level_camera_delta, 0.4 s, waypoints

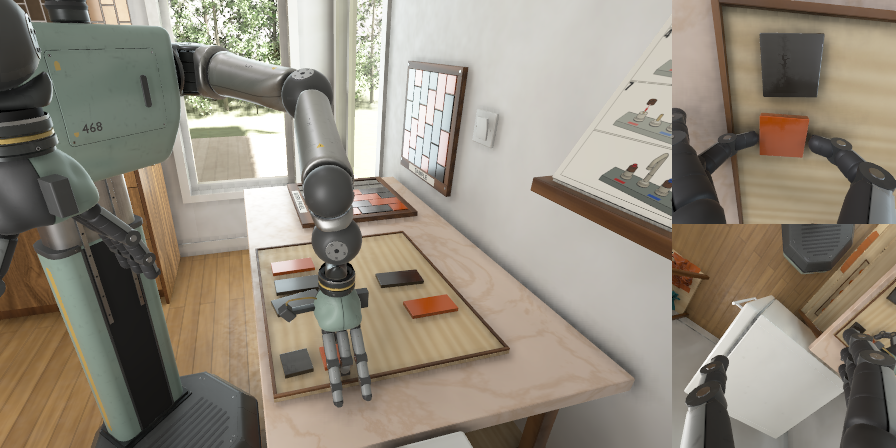R -268 231 314, 0 100 0, 51 0 86, 126, tips 0 -75 145, 23 74 147, 0 74 147, -23 74 147. L 0 506 508, 0 100 0, -25 0 97, 53, tips 0 35 132, 23 -102 129, 0 -35 134, -23 -102 129. Base. Camera 520, 0 44 90, 100 0 0

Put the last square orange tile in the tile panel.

R500500500 L501501500500500500489t500494497i500500500m500507496r500500500 B500500500
